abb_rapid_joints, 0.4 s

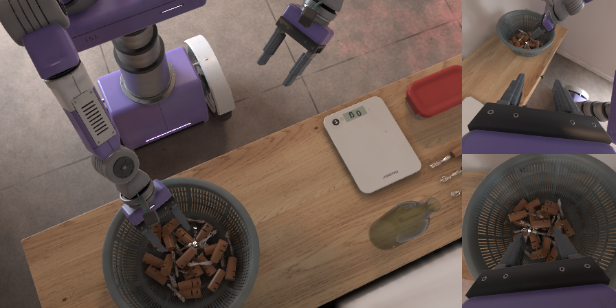R joints -11 58 -19 85 67 7 97, 665 -121 104, 59 18 -79, 30 -95 0, 58. L joints -34 49 -82 103 77 90 45, 484 199 287, 28 -69 -67, -93 -38 0, 58. Torso joints 257. Camera 893 -97 1168, -30 15 -94, 41 91 1
T_ROB_R: MoveAbsJ [-11.2,57.6,-18.9,84.7,67.2,7.3,97.4], vmax, fine, tool0;
T_ROB_R: g_MoveTo 58.4;
T_ROB_L: MoveAbsJ [-34.1,48.8,-81.8,102.8,76.9,90.2,45.1], vmax, fine, tool0;
T_ROB_L: g_MoveTo 57.5;
Set_torso [256.7];

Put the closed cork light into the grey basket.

T_ROB_R: MoveAbsJ [-14.7,40.9,-20.1,102.4,66.0,5.8,95.5], vmax, fine, tool0;
